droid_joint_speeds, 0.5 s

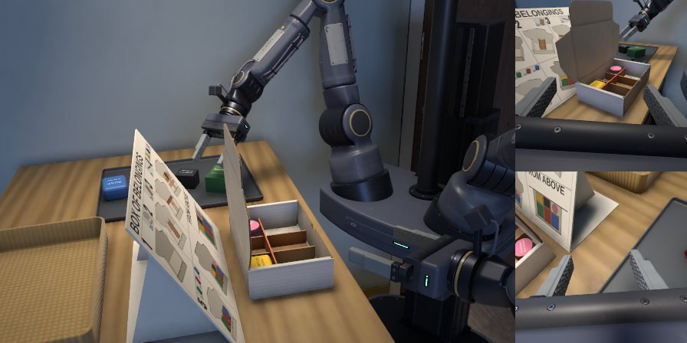R joints 9 -7 -25 129 -120 -25 -104, 413 -338 132, 76 20 -62, 22 -97 -4, 71. L joints 34 40 13 78 51 93 49, 509 220 173, 3 -100 -7, -99 -2 -13, 110. Torso joints 388. Base. Camera 1075 588 586, -61 -69 -40, -74 67 -4

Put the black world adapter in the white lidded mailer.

[0.60, 0.68, -0.35, -0.77, -0.08, -1.24, -0.69, 0.35, 0.00, 0.00, 0.00, 0.00, 0.00, 0.00, 0.00, 0.00, 0.000, 0.000, 0.000, 0.000]
